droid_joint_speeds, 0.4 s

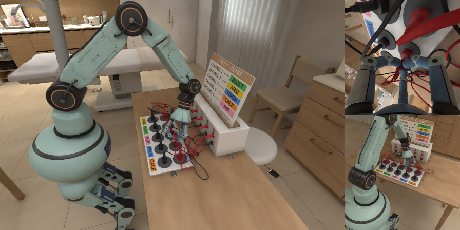R joints 3 36 105 -27 56 31, 378 -118 51, -36 -37 -86, 92 -30 -26, 7, tips 0 -11 132, 8 5 129, -10 9 133. Torso joints 272. Base. Camera 232 -704 612, 18 80 -57, 97 -24 -2

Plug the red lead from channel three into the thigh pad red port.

[0.00, 0.03, -0.01, -0.01, -0.02, 0.01, 1.00, 0.000, 0.004, -0.003, -0.011, -0.008, -0.008, 0.004, 0.000, -0.004, 0.000, 0.000, 0.000, 0.000]
